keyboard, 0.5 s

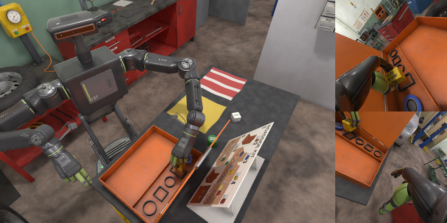R -400 764 377, 0 100 1, 74 1 -68, 96, tips 15 -12 123, 23 106 124, 6 106 125, -10 40 66, -21 39 60. L 5 840 463, -3 98 -21, 60 18 78, 29, tips 15 -25 124, 24 -69 125, 6 -69 125, -10 -43 56, -22 -42 51. Base. Camera 932, -4 73 68, 100 5 0

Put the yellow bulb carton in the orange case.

L> a1 f31 s5 i1 e1 x15
